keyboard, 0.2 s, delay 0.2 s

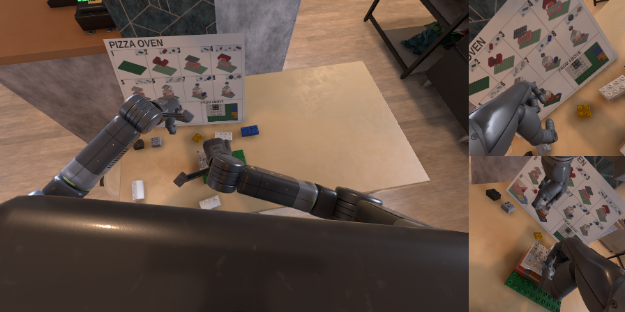R -66 623 252, -2 100 5, -27 -5 96, 0, tips 18 35 106, 19 57 107, 7 43 74, -10 40 66, -22 39 60. L -195 600 383, 0 100 0, -5 0 -100, 22, tips 17 -21 107, 17 -72 108, 7 -44 74, -10 -40 66, -21 -39 60. Base. Head 5 66. Camera 693, 0 92 40, 100 0 0

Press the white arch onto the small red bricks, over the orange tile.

R> d1 f4 s1 k2 l1 x1 thumb 0 2 -1 index 0 -1 -1 middle 0 0 -2 ring 0 0 -2 little 0 0 -2
